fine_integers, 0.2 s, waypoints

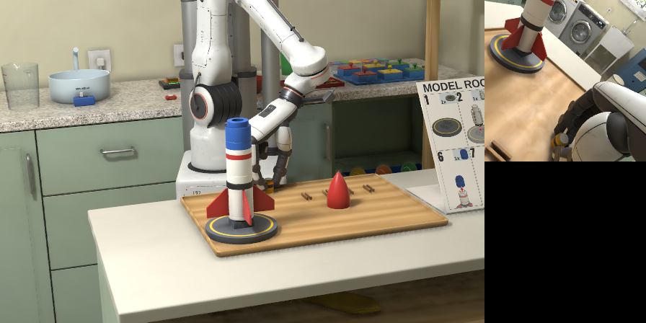R 404 133 32, 1 1 -100, 42 -91 0, 15, tips 21 46 177, 34 84 178, 9 80 178, -14 57 89, -30 56 80. Base. Camera 2207 110 602, -96 -2 -28, -1 100 -3
40441,13330,3244,-30615,-6772,-158,1452,2113,4616,17651,3394,8397,17827,874,8000,17795,-1391,5683,8900,-2968,5622,7997,0,0,0

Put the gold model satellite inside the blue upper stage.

40364,13319,4990,-30622,-6750,-131,2,2213,5516,17451,3294,7797,17627,833,7598,17589,-1391,5783,8500,-2870,5659,7703,-13,16,0
